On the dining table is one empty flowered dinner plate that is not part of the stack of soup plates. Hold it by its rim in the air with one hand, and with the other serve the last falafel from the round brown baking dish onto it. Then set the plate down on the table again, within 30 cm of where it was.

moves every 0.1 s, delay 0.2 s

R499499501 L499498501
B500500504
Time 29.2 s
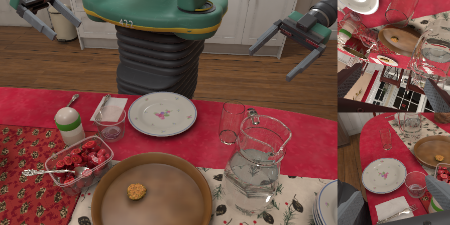C540 R426579439575560471469493405110e412481497 L564585397426548453561518422110e572493457

B499500513
B498499526
R501498502 B497498538
B497498549
L500498502 B496498558
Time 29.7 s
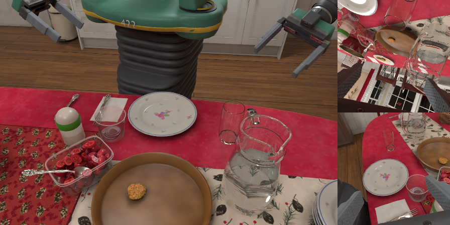C540 R432579435577560476476493403110e414481492 L573585404430548448566518427110e576493465

B495497565
B495497570
B495497573
B495497572
B495497570
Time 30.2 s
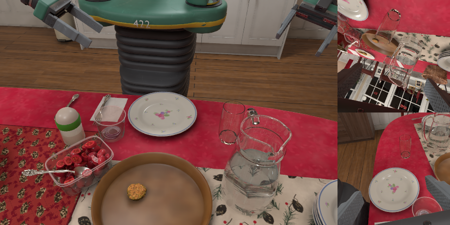C540 R455579427580560497501493400110e422481477 L599585433445548431583518447110e587493492

B496497566
B496498559
B497498549
B497499538
B498499527
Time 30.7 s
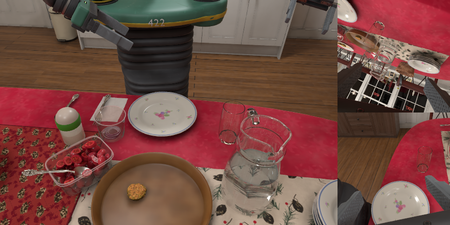C540 R477579424578560516525493404110e433481465 L615585465463548420593518468110e589493519

B499499515
hold
hold
hold
hold
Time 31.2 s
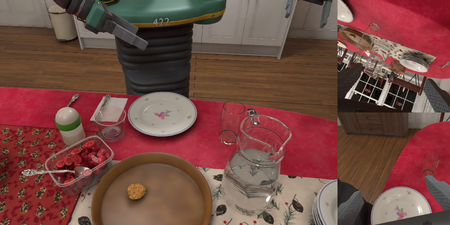C540 R481579424578560520530493405110e436481463 L618585472468548418595518473110e589493525

hold
L496502500498501497460
L491506498495503494460
L485511496491506490460
L480516494488509486460
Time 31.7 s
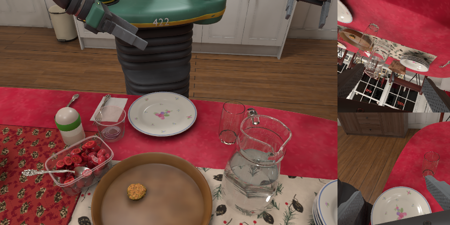C540 R481579424578560520530493405110e436481463 L616587471468546417595511469082e589493526

L476520494487510483460
L473523494486510482460
L469524494485511482472
L467523493485511482500
L464524494485511481500
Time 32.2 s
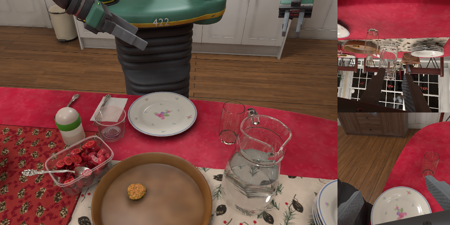C540 R481579424578560520530493405110e436481463 L602599467464534413585472454018e596502532

L462525494485511481500
L459526495485511481500
L457526495486511482500
L454526495486511482500
L452528495486511481500
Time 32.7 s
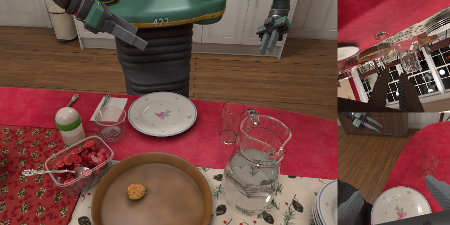C540 R481579424578560520530493405110e436481463 L583612464458524413562438453018e605520540

L449529495485510481500
L446529496486510482500
L444529497487511482500
L443528497487511482500
L443528497487510483500
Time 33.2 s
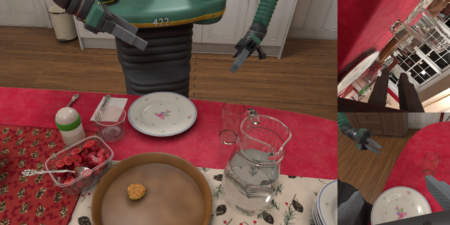C540 R481579424578560520530493405110e436481463 L556628461448516416529411465018e609547546

L444528497488510484500
L446527498489509485500
L450524498491508486500
L462518499493506489500
L475512501496504493500
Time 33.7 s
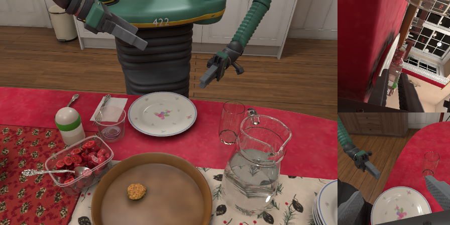C540 R481579424578560520530493405110e436481463 L527643458439513422498401486018e603575549

L488506502
L496501501500501499500
hold
hold
hold
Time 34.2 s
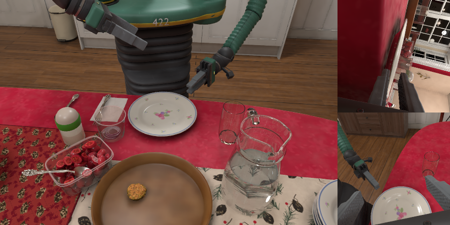C540 R481579424578560520530493405110e436481463 L521647458437513423491401490018e601580549

hold
L499497502
hold
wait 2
L497500497
L494501493
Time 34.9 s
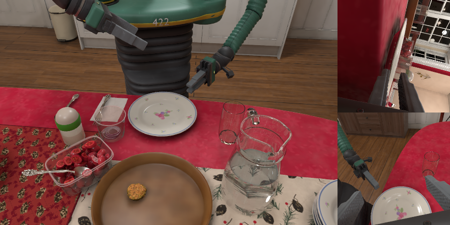C540 R481579424578560520530493405110e436481463 L520646459437514424491401490018e601580549

L489502487
L485503483
L484503482
L486502484501500499500
L487500486
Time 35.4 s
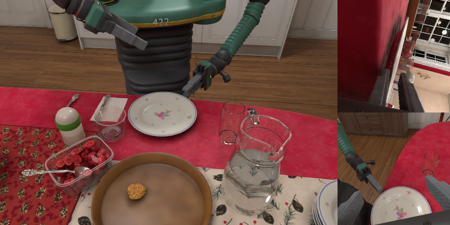C540 R481579424578560520530493405110e436481463 L515648451437513424492401490018e598587546

L489499487
L491499491
L494499495
L497499498
hold
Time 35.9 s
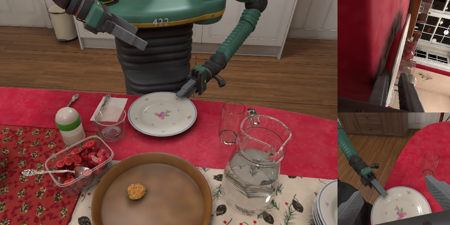C540 R481579424578560520530493405110e436481463 L510648445437514424491401489018e595593544

hold
L500498500499500500482
hold
L499498501
hold
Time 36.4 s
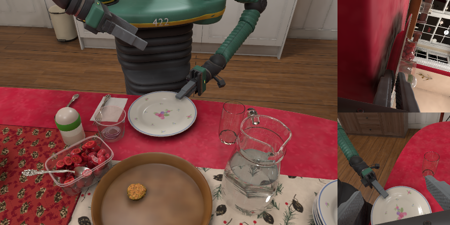C540 R481579424578560520530493405110e436481463 L510649445437515424490401489005e595593544

hold
L499497501499500501500
hold
hold
hold
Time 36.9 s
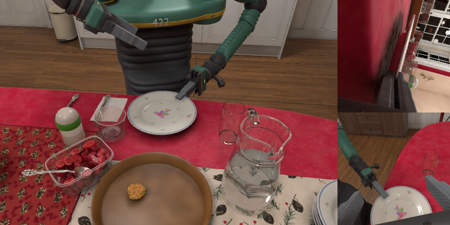C540 R481579424578560520530493405110e436481463 L510649445437516424490401488004e595593544

hold
L499496501
hold
L499496500
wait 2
R499502495500503502460 L499494501
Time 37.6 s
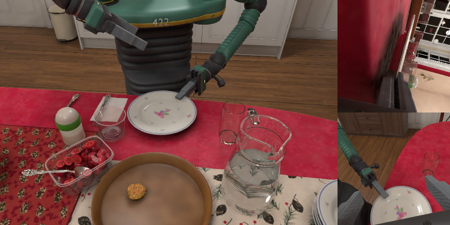C540 R481579424578560520530493405110e436481463 L509649445437516424490401488004e595593545

R499506488501506505460 L499490501
R498513479502511510465 L500483501
R497519469503516514500 L500477501
R498523463503519516500 L499470501498500502500
R497525459503520516500 L499465501
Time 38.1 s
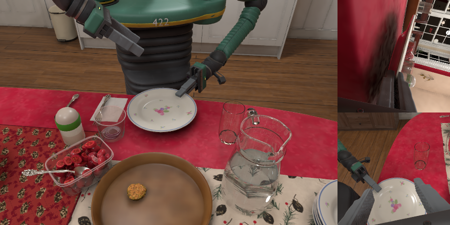C540 R481585415571569511516499401066e438481462 L509643445437516424489401487004e596590547

R497527457503521515500 L499464500
R496530455502522515500 L499467500498500501500
R496533452502523514500 L499475500
R497535450502524512500 L499483501
R497537449502525511500 L499490501
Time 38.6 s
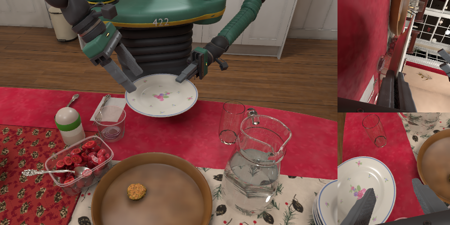C540 R479601392550586493478505403066e446488453 L509628445437517424489401487004e597584552

R497538448501525509500
R497539449500524507500
R497540450499523505500
R498539452498521503500
R499536457497519501500
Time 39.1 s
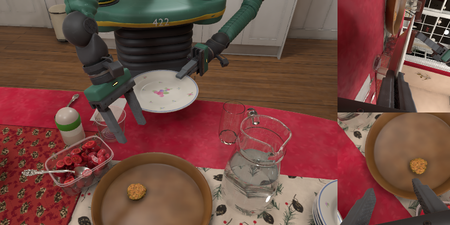C540 R478622364531593479438502421066e459507437 L510626445437516424490401488004e597583553

R498527467497515500500
R499517479498510499500
R499507490498505499500 L499497501
hold
hold
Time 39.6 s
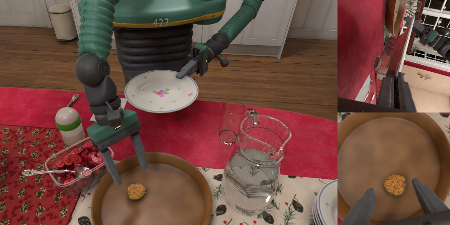C540 R478635349525592470422501437066e463523430 L510626445437516424490401488004e597583553

hold
hold
hold
R499497502
R498497502
hold
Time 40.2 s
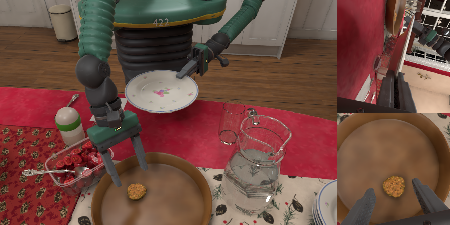C540 R478635349525592470422500437066e463523430 L510626445437516424490401488004e597583553

R499498501
hold
R499498501
R499500501500500500497
R499505501
R500512500500500500497
R501520500
